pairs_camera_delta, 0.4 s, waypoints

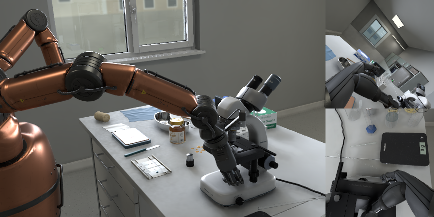R 213 161 968, 47 31 83, 9 91 -40, 81, tips 10 -13 102, 18 89 104, 3 90 105, -10 90 102. L -211 -95 1369, 71 7 -70, -70 16 -70, 81, tips 13 10 103, 18 -89 104, 3 -89 105, -11 -90 102. Camera 573, -5 -95 -30

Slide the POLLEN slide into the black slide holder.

R: position x=+19 y=+0 z=-4 rotation rx=-1.0 ry=-8.3 rz=-2.2 grip=-6 thumb thumb_x=-2 thumb_y=+15 thumb_z=+4 index index_x=+0 index_y=+0 index_z=+0 middle middle_x=+0 middle_y=-1 middle_z=-1 ring ring_x=+0 ring_y=+0 ring_z=+0 | L: position x=+1 y=+0 z=+0
